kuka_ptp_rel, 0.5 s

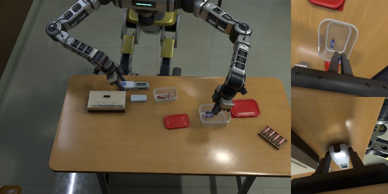R joints 60 46 -82 113 82 -62 -37, 360 -68 537, -7 47 -88, -99 -15 0, 48. L joints 75 58 -76 68 95 -85 -69, 515 389 607, 4 -22 -97, 98 20 -1, 9. Torso joints 105. Base. Camera 1411 231 1755, -63 -11 -77, -16 99 -1

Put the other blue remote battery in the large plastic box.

R: GRIP(38.3)
L: PTP_REL {A1 -2.34, A2 -0.36, A3 -0.09, A4 -0.47, A5 -0.37, A6 2.35, A7 -0.60}
L: GRIP(0.1)
